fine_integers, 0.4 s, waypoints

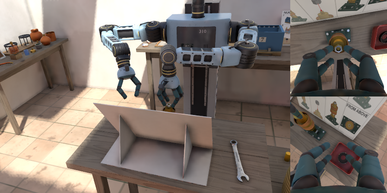R 451 -246 957, 47 33 -82, 58 -82 0, 39, tips 19 -28 131, 19 28 131, -19 27 131, -19 -27 131. L 460 -52 947, 0 0 -100, -16 -99 0, 24, tips 19 20 132, 19 -21 131, -19 -20 131, -19 20 131. Base. Camera 1336 197 1503, -80 -34 -50, -34 94 -9
45113,-24632,95717,-27049,-8588,-8510,3930,1854,-2777,13117,1857,2773,13119,-1857,2713,13080,-1857,-2704,13081,46020,-5235,94697,31305,-2487,-26,2421,1902,1988,13159,1857,-2052,13135,-1857,-2002,13095,-1857,2019,13108,0,0,0

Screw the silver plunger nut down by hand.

45114,-24632,95726,-27044,-8587,-8515,3900,1854,-2803,13115,1857,2750,13117,-1857,2700,13105,-1857,-2693,13063,46790,-7106,94740,27683,14862,-49,2433,1902,1983,13162,1857,-2075,13132,-1857,-1973,13109,-1857,1988,13093,-3,9,0
